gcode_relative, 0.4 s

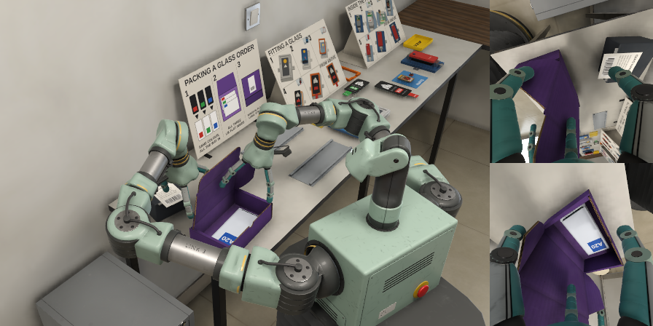R 507 20 153, 20 20 -96, -74 67 -2, 142, tips 0 -82 146, 71 41 147, -70 41 147. L 535 205 173, 13 -20 -97, 82 57 0, 124, tips 0 70 146, 61 -35 146, -60 -35 147. Base. Camera -509 704 1134, 67 -44 -60, -55 -83 0

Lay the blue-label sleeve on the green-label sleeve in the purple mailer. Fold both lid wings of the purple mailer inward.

T1 G91 G1 X-2.1 Y12.3 Z5.2 A-0.7 B4.0 C-4.1 S142.1
T2 G91 G1 X-0.2 Y-4.4 Z1.2 A-0.1 B0.1 C6.0 S124.0
